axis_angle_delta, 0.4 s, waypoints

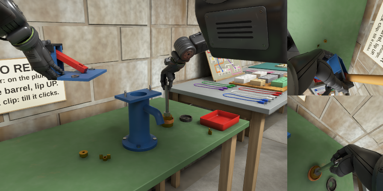R 546 -139 182, 0 0 -100, 100 -7 0, 10, tips 10 27 104, 20 51 106, 4 47 104, -9 34 48, -18 34 44. L 517 333 347, 75 -66 -7, 11 1 99, 81, tips 13 10 103, 19 -95 102, 4 -94 105, -10 -96 100, -24 -82 89. Base. Camera -193 462 414, 81 -52 -27, -55 -84 -2

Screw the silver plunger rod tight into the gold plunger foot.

right position: -0.1 0.0 0.0; rotation: 0.01 0.02 1.00 30.8; gripper: 2.2; thumb: 0.2 -0.6 0.0; index: 0.0 0.5 0.0; middle: 0.0 0.9 0.1; ring: 0.0 0.0 0.2; little: 0.1 -0.1 0.2
left position: -0.1 0.0 0.3; rotation: -0.89 0.45 0.02 1.4; gripper: 7.7; thumb: 0.3 -4.3 0.0; index: -0.3 4.7 0.4; middle: 0.1 3.2 0.0; ring: 0.0 2.3 0.5
base: 0.0 0.0 0.0
